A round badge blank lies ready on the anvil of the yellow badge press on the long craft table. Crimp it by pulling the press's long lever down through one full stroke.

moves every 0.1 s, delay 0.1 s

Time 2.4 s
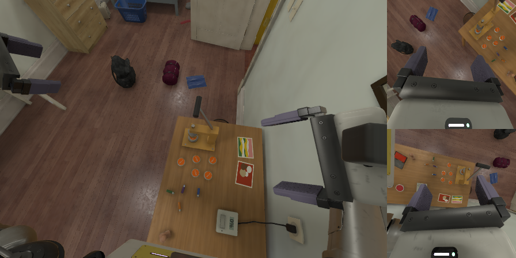C566 R534554263439578517487469594094e603587272 L412561318545571554549531418094e353585249

hold
L505502501499498499500
L514506502496496499494
L528512503494493498500
L540517505492491497491e512499527
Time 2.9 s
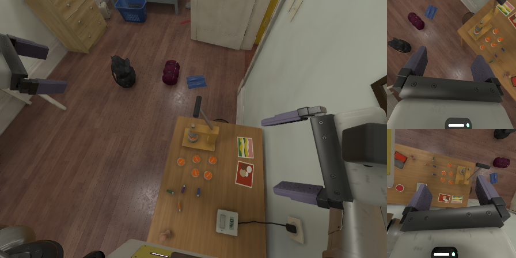C566 R534554263439578517487469594094e603587272 L416562319544573553552527419091e353583249

L548521506491489496500e523513541
L551522507490489497496e531519548
L550522506490489497500e535518546
L549523506490489497496e538518543
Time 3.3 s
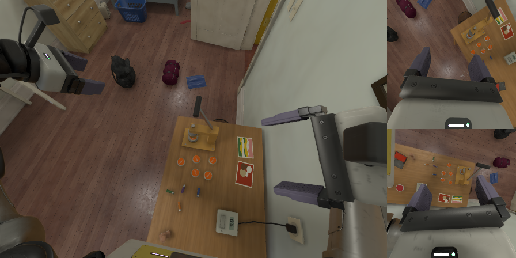C566 R534554263439578517487469594094e603587272 L433569321540577550564516425081e361586264

L549524506490489496500
L549525506490489496496
L548525507490488497500e538511531
L547525507490488497496e534503527
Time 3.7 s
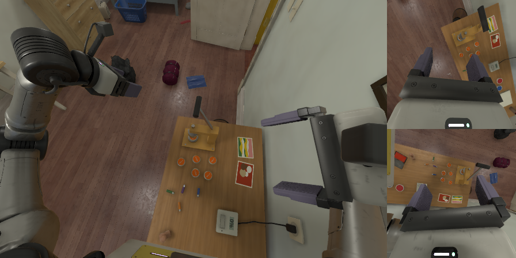C566 R534554263439578517487469594094e603587272 L455581324536582544577501436073e377593280

L546526507490489496500e532501523
L546528507490489496496e534508520
L546530507490489496500e540515518
L545530507490489497496
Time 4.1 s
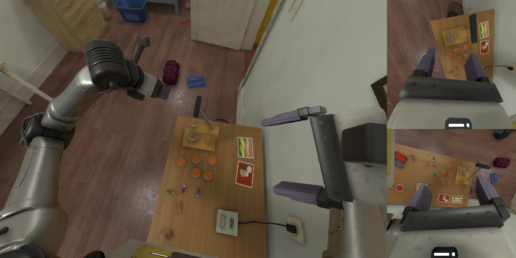C566 R534554263439578517487469594094e603587272 L472590327533586538585490448065e391596290

L544532508490489497500
L542534509490488496497
L539537509490488496500
L536540509490489496496
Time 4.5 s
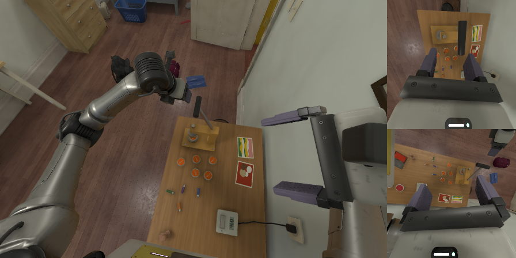C566 R534554263439578517487469594094e603587272 L492605330532590530592479467058e408603295

L530541509491490497500
L523540509493492498500
L515536509496495499500
L510531508
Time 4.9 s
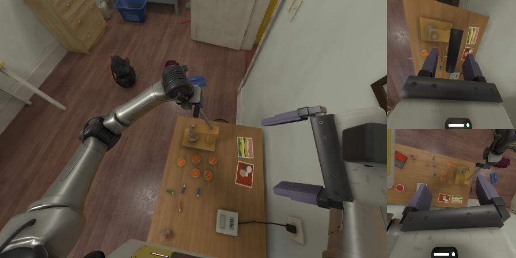C566 R534554263439578517487469594094e603587272 L504622334531592523594472482054e420611295

L507523506500499499500
L505515504500500499497
L503508502
hold
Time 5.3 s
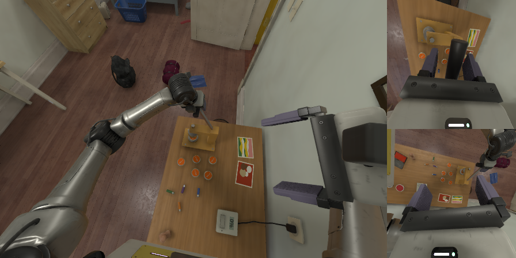C566 R534554263439578517487469594094e603587272 L506630336532592523594471484054e422615293

hold
hold
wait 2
L500500500500500500460
L500500500500500500460
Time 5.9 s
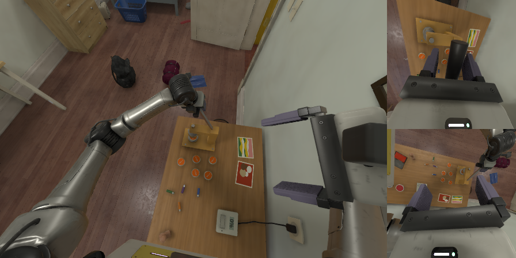C566 R534554263439578517487469594094e603587272 L507631336532592523594471483051e422615293

L500500500500500500460
L500500500500500500467
hold
hold
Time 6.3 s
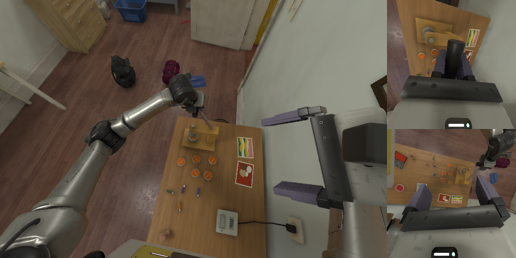C566 R534554263439578517487469594094e603587272 L507631336532592523594471484025e422615293

L498500501
L496502501500500497500
L491505502499500493500
L483510503498500487500
L476515504497500483500
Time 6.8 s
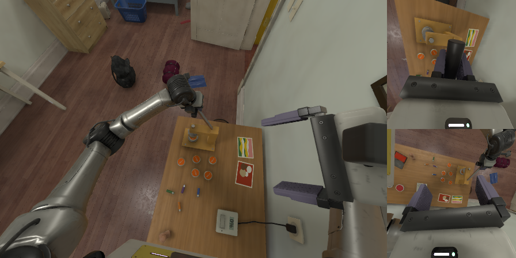C566 R534554263439578517487469594094e603587272 L505632336536591522593467484025e420617291

L473520505497500481500
L473523505497500480500
L474526505497500480500
L475528505497500480500
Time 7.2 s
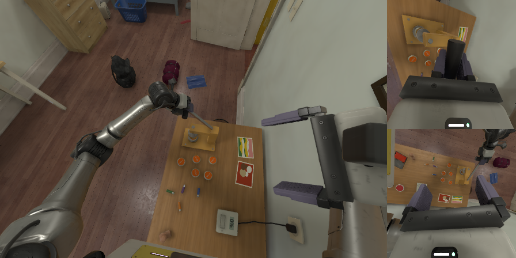C566 R534554263439578517487469594094e603587272 L496639338558579518581444486025e407624281

L478530504497500480500
L480531504497500480500
L482532503497500481500
L485532503497500482500e507521477
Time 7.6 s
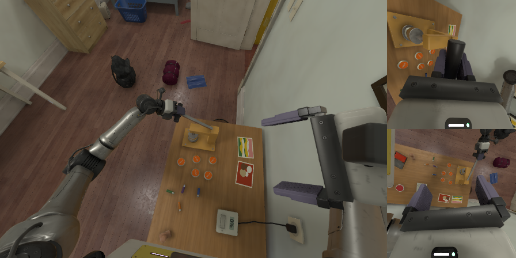C566 R534554263439578517487469594094e603587272 L486650340579560515562422489025e400631269

L488531502497500483500
L491529502498500484500
L494526501498500487500
L495523501499499490500
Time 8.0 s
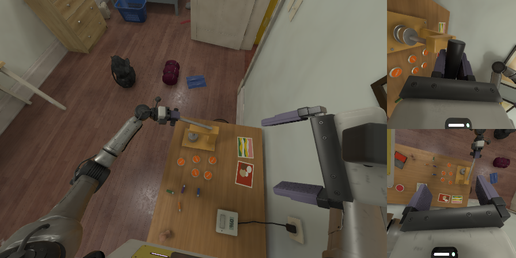C566 R534554263439578517487469594094e603587272 L481660341590541512542410493025e403639262

L497521501499500494500
L498519501500500498500
L498517500
L498517500
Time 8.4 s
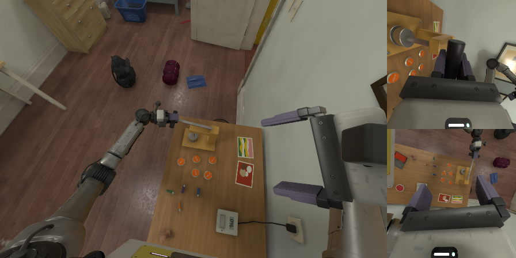C566 R534554263439578517487469594094e603587272 L480667341595529512530405495025e407642260

L500500500500500500500
hold
hold
hold
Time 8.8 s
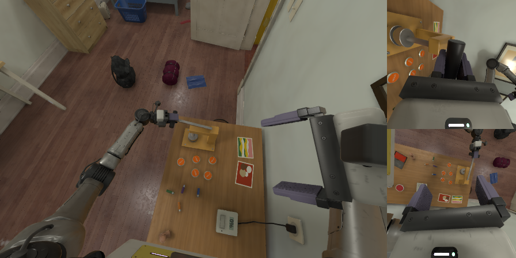C566 R534554263439578517487469594094e603587272 L480666341595530512530405495025e407641260

hold
L500501500
L501500499
L501499499
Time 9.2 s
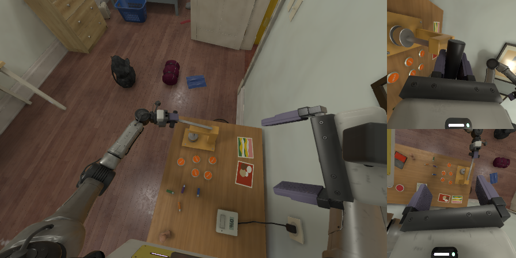C566 R534554263439578517487469594094e603587272 L480666341595530512530405495025e407641260

L500503499
L499510499
L499517499500501500500
L498521499
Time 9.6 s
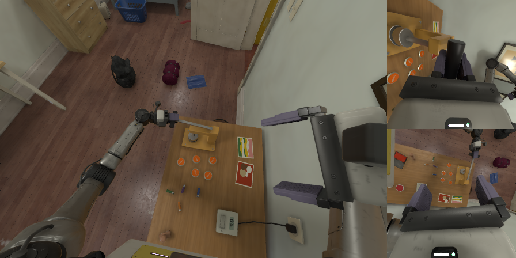C566 R534554263439578517487469594094e603587272 L480666341595529512529405495025e407642260

L498524499
L500500500500500500500
L500500499
hold
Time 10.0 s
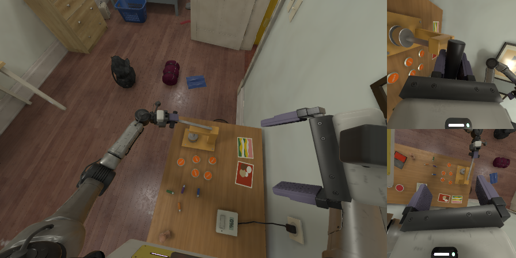C566 R534555263439578517487469594094e603587272 L480666341595529512530405495025e407642260

L500503500
hold
hold
L501500500501500502500
L502496500501500506500
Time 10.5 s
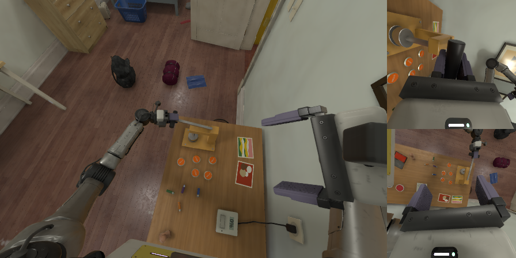C566 R534554263439578517487469594094e603587272 L480666341595529512529405495025e407641260

L504488499502501511500
L508478499503501516500
L511471498504501519500
L514469497504501520500
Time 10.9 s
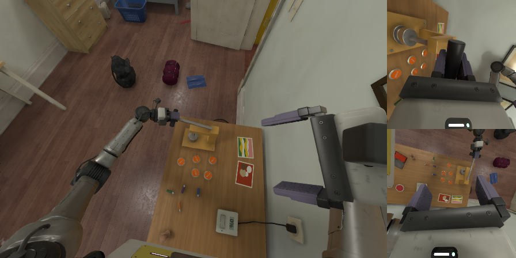C566 R534554263439578517487469594094e603587272 L481661341590542513543410493025e402638262

L517469497504501519500
L520470496503502519500
L522471496503502519500
L524473496503501519500e520484527
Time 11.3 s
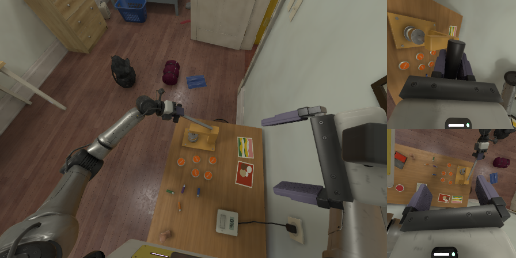C566 R534554263439578517487469594094e603587272 L487648340574565516567427489025e399628272

L526475495503501518500
L528477495503501518500
L528480495503501518500
L527484495502501516500
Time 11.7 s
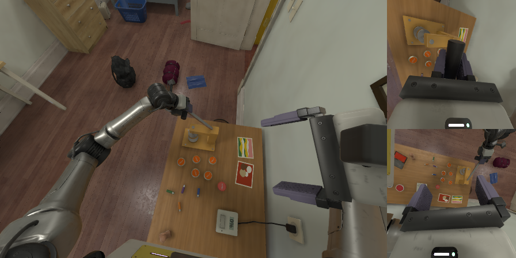C566 R534554263439578517487469594094e603587272 L496639338556581519583446486025e408621284

L523488496502501513500
L519492496501501510500
L512496497500501506500
L506499499
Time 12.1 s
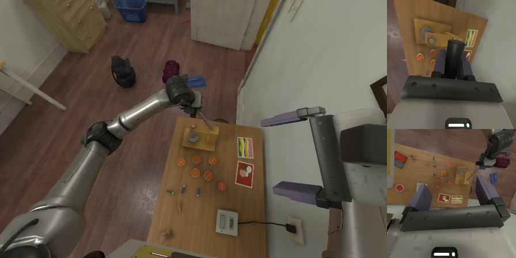C566 R534554263439578517487469594094e603587272 L505632337535591523593468484025e420615292

hold
hold
L501501499499501499517
hold
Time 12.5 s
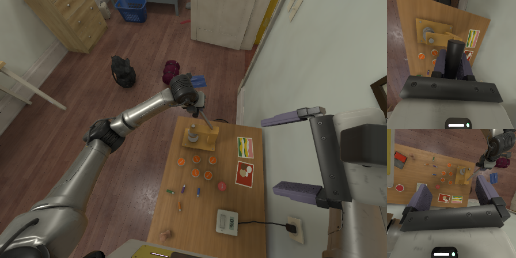C566 R534554263439578517487469594094e603587272 L507631336532592523594472484025e422614293

hold
hold
hold
hold
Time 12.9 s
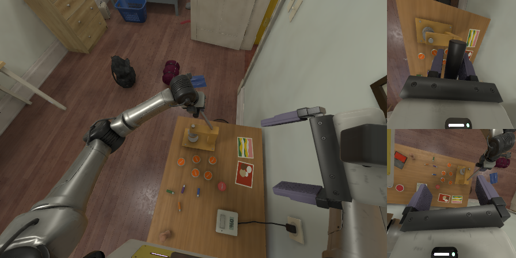C566 R534554263439578517487469594094e603587272 L508631336532592523594471483037e422614293

L500500501500500500515
L499495499
L496487497500500500520
L492476494
